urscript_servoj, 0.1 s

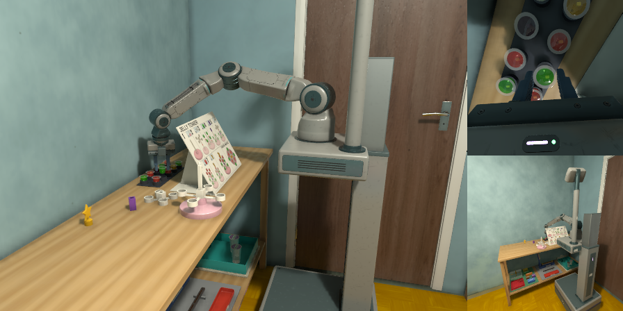R joints 14 75 51 73 -73 63 -69, 692 104 63, 11 -17 -98, -85 -52 0, 38. Torso joints 599. Base. Camera -34 1408 525, 28 -92 -27, -96 -29 0
servoj([0.2402, 1.3096, 0.8887, 1.2817, -1.2766, 1.0921, -1.2076])
rq_move(167)
set_torso([0.599])
set_base([0.000, 0.000, 0.0000])

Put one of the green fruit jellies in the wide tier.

servoj([0.2524, 1.2684, 0.9092, 1.3112, -1.2655, 1.1005, -1.2786])
rq_move(171)
set_base([0.000, 0.000, -0.0003])
